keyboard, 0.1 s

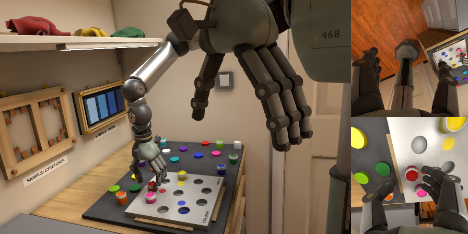R -131 421 746, 0 100 0, 92 0 -38, 56, tips 0 -36 145, 23 35 147, 0 37 147, -23 35 146. L 71 93 302, 0 100 0, -60 0 80, 126, tips 0 76 145, 23 -74 147, 0 -74 147, -23 -74 147. Base. Camera 1357, -3 27 96, 100 9 0

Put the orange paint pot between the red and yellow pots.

R> a16 r7 s6 e2 z3 middle 0 -1 0
